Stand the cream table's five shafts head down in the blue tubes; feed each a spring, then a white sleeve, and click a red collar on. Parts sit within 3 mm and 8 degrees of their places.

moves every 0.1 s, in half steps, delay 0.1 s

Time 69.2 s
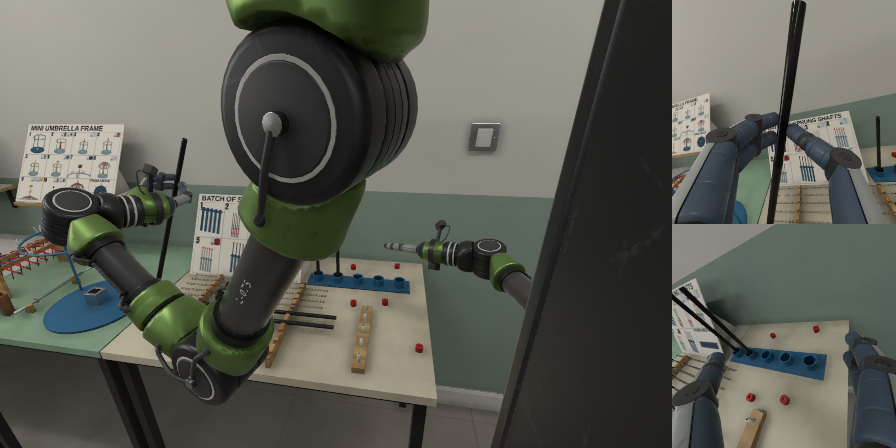C524 R552616462467539586593530522126t500425646i512574647m488574647e600593332 L403553430501495600595532501007t500511645i512487647m488486647e453587339

L453478504
L479488501499498493500
hold
hold
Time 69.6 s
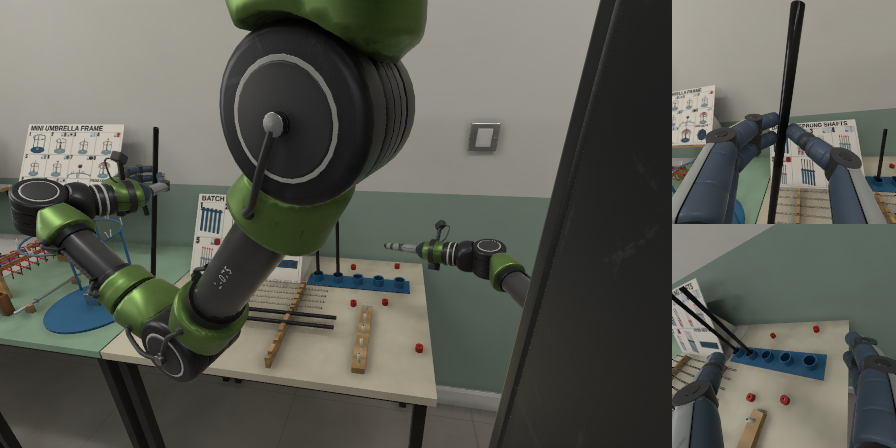C524 R552616462467539586593530522126t500425646i512574647m488574647e600593332 L394550431501496600597524500007t500511645i512487647m488486647e448584340

hold
hold
L499496499
L496492499500500497500
L493484498
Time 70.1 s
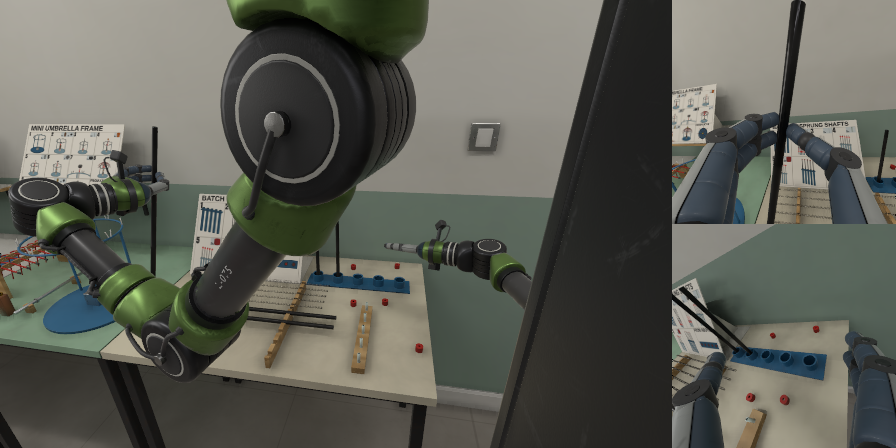C524 R552616462467539586593530522126t500425646i512574647m488574647e600593332 L394550431500496600597524501007t500511645i512487647m488486647e447583341

L492476500499498496500
L490466501500498494500
L487456504500498492500
L490448507499498490500
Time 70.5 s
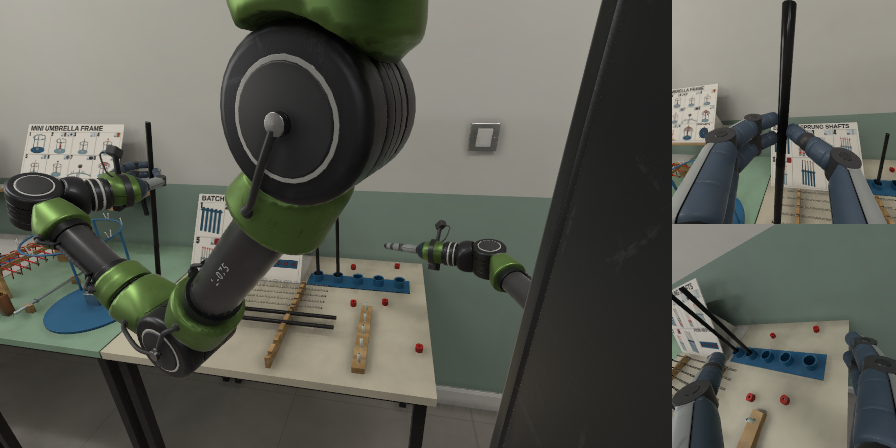C524 R552616462467539586593530522126t500425646i512574647m488574647e600593332 L392546432499497600598521501007t500511645i512486647m488487647e445581342

L493440510499496490500
L505438514500496489500
L517440517500496489500
L535444522500498489500
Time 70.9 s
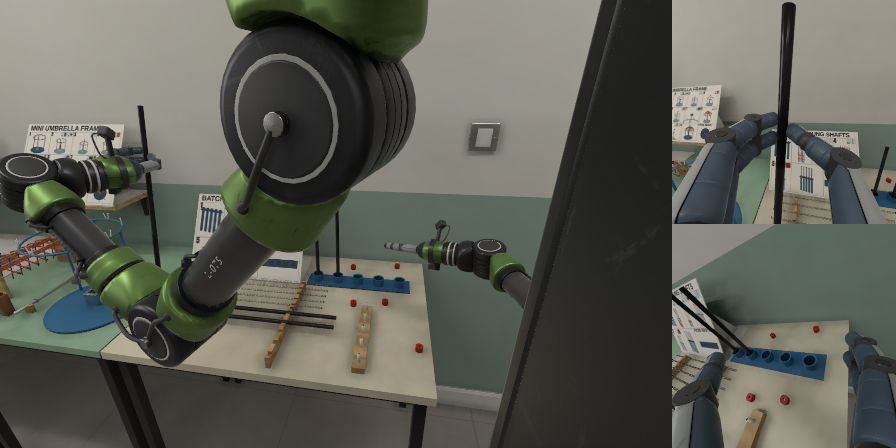C524 R552616462467539586593530522126t500425646i512574647m488574647e600593332 L391537434497497600599515503007t500510645i512486647m488487647e442578344

L553450526499498490500
L572462531499498490500
L591472534500498492500
L607482535
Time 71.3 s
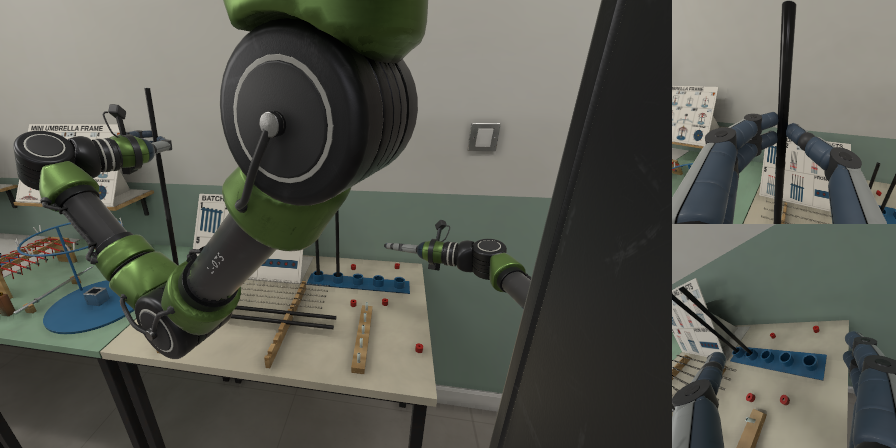C524 R552616462467539586593530522126t500425646i512574647m488574647e600593332 L400530439496499600600509504007t500510645i512486647m488487647e446580347

L620488540500500494500
L628494540
L635498542
L639500540500500497500
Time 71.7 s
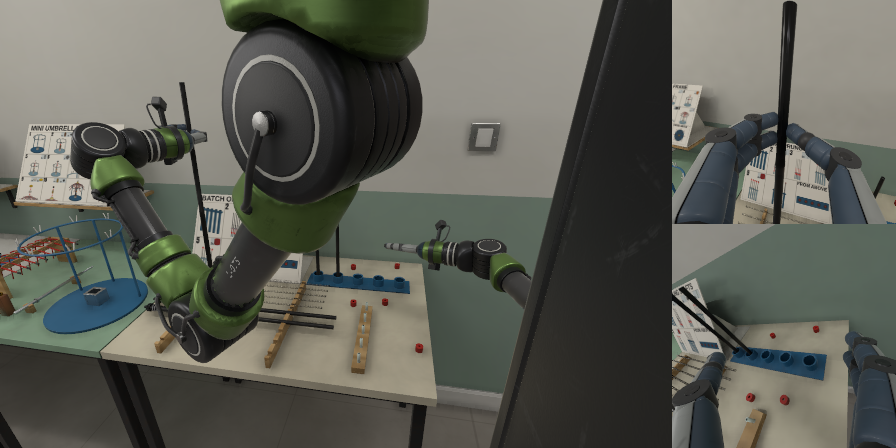C524 R552616462467539586593530522126t500425646i512574647m488574647e600593332 L419529446495499600600506505007t500510645i512486647m488487647e457586350

L641500542501500496500
L641500542
L641502542500502497500
L639502543500502497500
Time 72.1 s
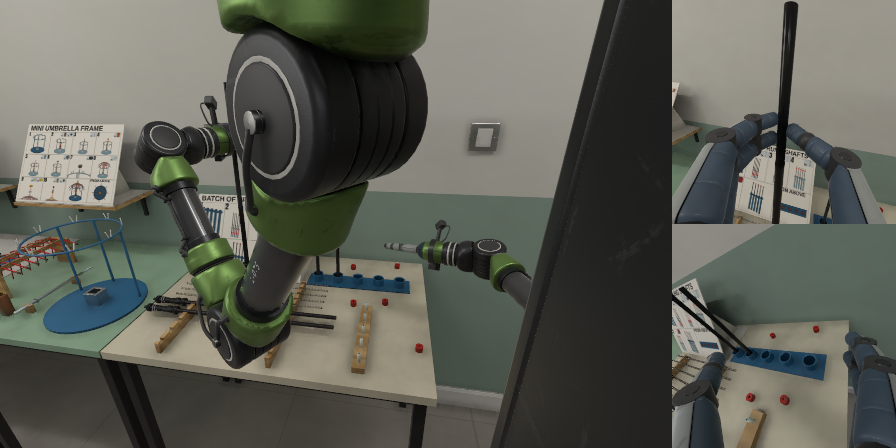C524 R552616462467539586593530522126t500425646i512574647m488574647e600593332 L442529453495499600600504505007t500510645i512486647m488487647e469590351

L639502543
L637504546500500497500
L635504547500500497500
L631506549500502497500
